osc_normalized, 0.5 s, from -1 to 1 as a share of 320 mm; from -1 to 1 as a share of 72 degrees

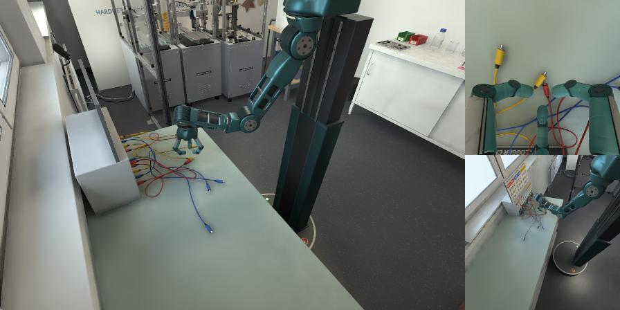R 460 -180 51, 1 3 -100, 42 91 3, 34, tips 0 -25 136, 22 13 137, -22 13 136. Base. Camera 753 685 792, -40 -65 -64, -86 50 2

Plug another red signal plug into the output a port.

[-0.007, -0.006, -0.049, -0.024, 0.001, -0.110, 0.53, 0.000, 0.000, 0.000, 0.000, 0.000, 0.000, 0.000, 0.000, 0.000, 0.000, 0.000, 0.000]
